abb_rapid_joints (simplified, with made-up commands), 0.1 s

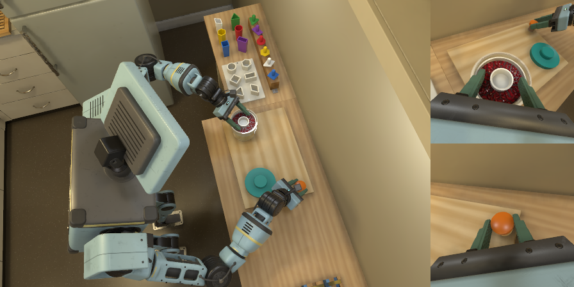R joints 76 16 -52 77 -147 52 18, 698 -41 49, 68 39 -62, 50 -86 0, 43. L joints 52 63 -29 122 -114 53 5, 519 258 115, 59 -48 -65, -63 -78 0, 68. Torso joints 416. Base. Camera 418 -425 1456, -2 41 -91, 99 -14 -8
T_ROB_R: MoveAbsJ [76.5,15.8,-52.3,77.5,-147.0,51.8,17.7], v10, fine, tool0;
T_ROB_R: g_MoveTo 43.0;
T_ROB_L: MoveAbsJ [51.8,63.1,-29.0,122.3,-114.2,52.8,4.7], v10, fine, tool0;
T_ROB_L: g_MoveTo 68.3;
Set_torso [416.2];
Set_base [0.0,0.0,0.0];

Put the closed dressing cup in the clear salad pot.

T_ROB_R: MoveAbsJ [77.6,15.7,-52.6,77.7,-145.5,54.7,17.4], v100, fine, tool0;
T_ROB_R: g_MoveTo 33.1;
T_ROB_L: MoveAbsJ [52.3,64.3,-28.3,123.5,-113.0,53.8,5.3], v50, fine, tool0;
Set_base [-0.1,-0.2,0.0];
